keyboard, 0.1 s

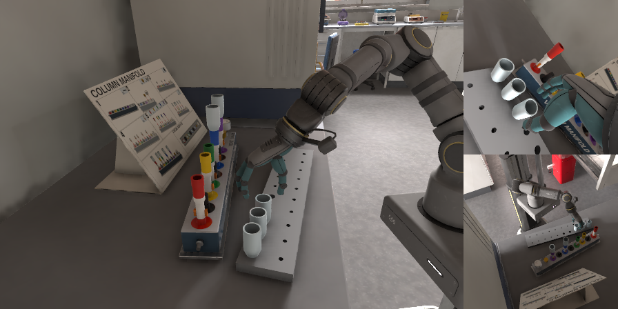R 49 337 514, 0 100 0, -100 0 -2, 56, tips 12 5 104, 20 73 106, 5 73 105. Base. Camera 431, -2 44 90, 100 4 0

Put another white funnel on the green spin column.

-
